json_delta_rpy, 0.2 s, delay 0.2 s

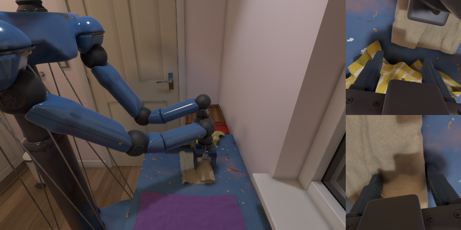R 581 65 836, 0 0 -100, 100 8 0, 78. L 578 185 907, 0 0 -100, -100 -8 0, 66. Base. Camera 494 -612 1504, -7 87 -48, 100 6 -5

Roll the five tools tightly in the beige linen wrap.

{"right": {"position": {"x": -0.1, "y": 0.3, "z": 0.0}, "grip": 0.79}}
